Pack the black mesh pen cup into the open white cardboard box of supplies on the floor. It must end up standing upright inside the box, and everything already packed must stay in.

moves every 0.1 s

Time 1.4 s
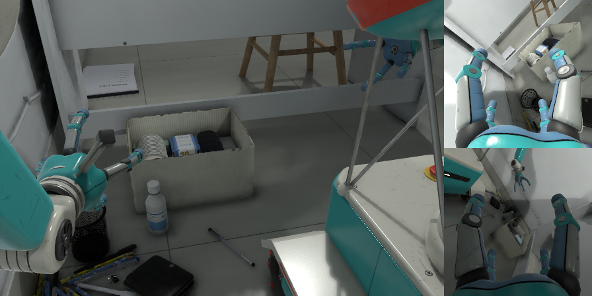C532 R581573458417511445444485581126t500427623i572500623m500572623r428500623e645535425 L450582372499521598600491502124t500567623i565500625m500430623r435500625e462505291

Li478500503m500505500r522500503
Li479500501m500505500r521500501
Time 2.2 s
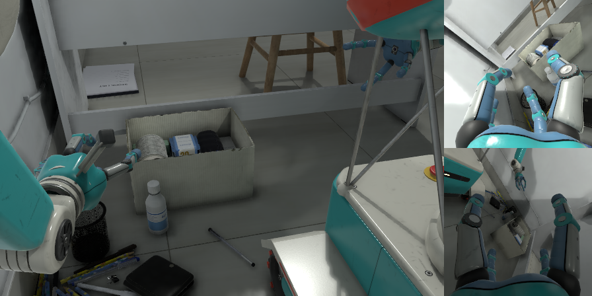C532 R581573458417511445444485581126t500427623i572500623m500572623r428500623e645535425 L450582372499521598600491502116t500565623i521500627m500436623r479500627e462505291

Li486500496r514500496
Li490500497r510500497
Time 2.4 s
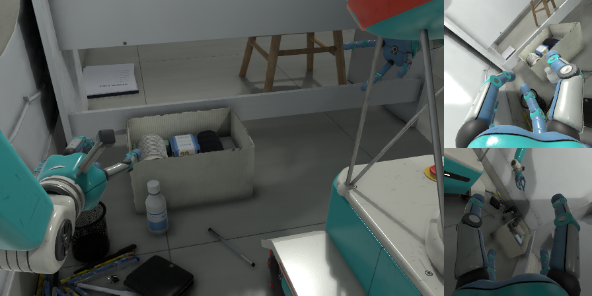C532 R581573458417511445444485581126t500427623i572500623m500572623r428500623e645535425 L450582372499521598600491502116t500565623i513500625m500436623r487500625e462505291

L500498500
hold
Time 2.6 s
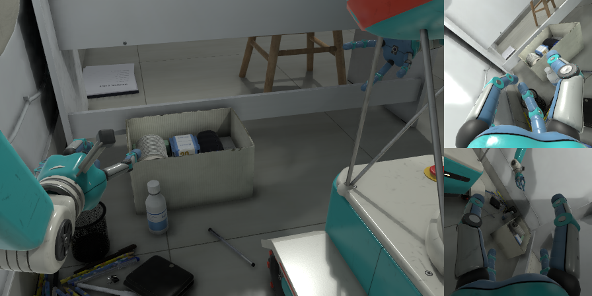C532 R581573458417511445444485581126t500427623i572500623m500572623r428500623e645535425 L450582372499521598600491502116t500565623i508500623m500436623r492500623e462505291

L500498499
hold
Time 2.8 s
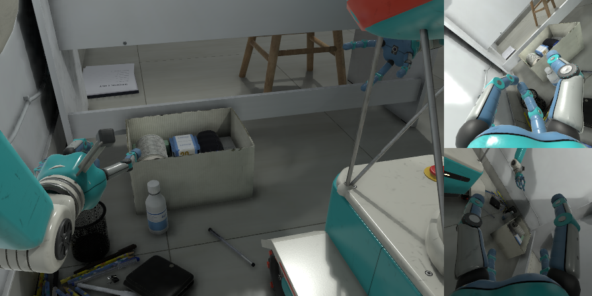C532 R581573458417511445444485581126t500427623i572500623m500572623r428500623e645535425 L450582372499521598600491502116t500565623i507500623m500436623r493500623e462505291

hold
hold
